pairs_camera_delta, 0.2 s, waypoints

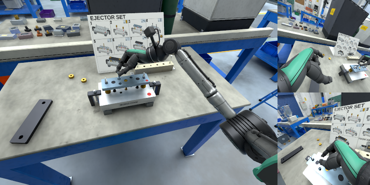R -79 -86 519, -67 71 20, -50 -64 58, 1, tips 16 34 124, 16 56 126, 6 45 63, -10 43 56, -22 42 51. L -442 -41 355, 77 19 61, 33 70 -64, 54, tips 15 0 124, 15 -93 126, 6 -44 74, -10 -40 66, -22 -39 60. Base. Head -15 39. Camera 479, 4 -68 -73

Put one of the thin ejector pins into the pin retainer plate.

R: position x=-1 y=+12 z=+14 rotation rx=+0.1 ry=+0.0 rz=+0.0 grip=-1 thumb thumb_x=+2 thumb_y=+12 thumb_z=-4 index index_x=+2 index_y=-13 index_z=-4 middle middle_x=+0 middle_y=+0 middle_z=+0 ring ring_x=+0 ring_y=+0 ring_z=+0 little little_x=+0 little_y=+0 little_z=+0 | L: position x=+0 y=+0 z=+0 grip=+1 thumb thumb_x=+0 thumb_y=+0 thumb_z=+0 index index_x=+0 index_y=+0 index_z=+0 middle middle_x=+0 middle_y=+0 middle_z=+0 ring ring_x=+0 ring_y=+0 ring_z=+0 little little_x=+0 little_y=+0 little_z=+0 | base forward=+0 left=+0 turn_left=+0.0 | head pan=+0.0 tilt=-0.1
